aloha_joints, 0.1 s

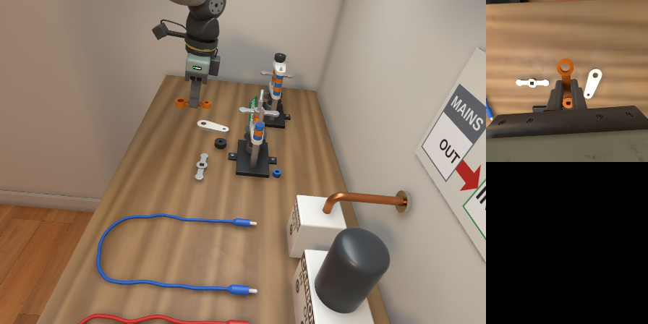R joints -16 59 -25 64 28 67 35, 689 51 124, -7 7 -99, 73 68 -1, 13. Torso joints 585. Base. Camera 252 -438 493, 62 45 -64, 66 -75 10
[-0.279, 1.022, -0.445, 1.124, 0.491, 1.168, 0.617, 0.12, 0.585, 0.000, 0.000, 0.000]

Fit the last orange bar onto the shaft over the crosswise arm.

[-0.257, 1.014, -0.498, 1.104, 0.549, 1.199, 0.866, 0.00, 0.585, 0.000, 0.000, 0.000]
